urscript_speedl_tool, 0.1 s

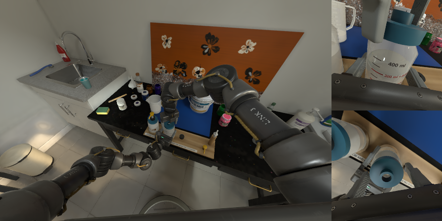R 24 609 457, 0 100 1, 91 -1 41, 85. L 29 686 466, 48 14 86, 87 0 -49, 79. Base. Head -3 46. Camera 744, 0 72 69, 100 0 0

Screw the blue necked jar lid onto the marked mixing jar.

speedl(in_tool([-0.003, -0.001, -0.002, 0.01, 0.00, -2.07]), a=5) # right
rq_move(58) # right
speedl(in_tool([0.000, 0.000, 0.000, 0.00, 0.00, 0.00]), a=5) # left
rq_move(81) # left
set_base([0.000, 0.000, 0.00])
set_head([0.00, 0.00])
